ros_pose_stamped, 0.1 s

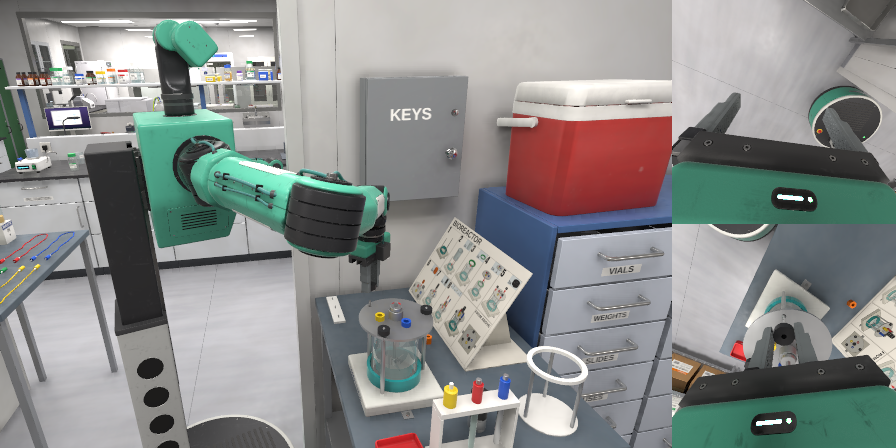R 387 -371 251, 1 -1 -100, 89 45 0, 27. L 482 627 130, 0 0 -100, 0 -100 0, 110. Base. Camera -71 -1137 736, 41 84 -35, 90 -44 -2
right_pose: {position: {x: 0.3871, y: -0.3708, z: 0.2511}, orientation: {x: 0.523, y: 0.853, z: -0.003, w: 0.005}}
right_gripper: {position: 0.0267}
left_pose: {position: {x: 0.4822, y: 0.6269, z: 0.1302}, orientation: {x: 1.000, y: 0.000, z: -0.001, w: 0.001}}
left_gripper: {position: 0.1100}
base: {forward: 0.0000, left: 0.0000, turn_left: 0.000}

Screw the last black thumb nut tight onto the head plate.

right_pose: {position: {x: 0.3872, y: -0.3705, z: 0.2465}, orientation: {x: 0.523, y: 0.853, z: 0.000, w: 0.003}}
right_gripper: {position: 0.0000}
left_pose: {position: {x: 0.4823, y: 0.6269, z: 0.1301}, orientation: {x: 1.000, y: 0.000, z: -0.001, w: 0.000}}
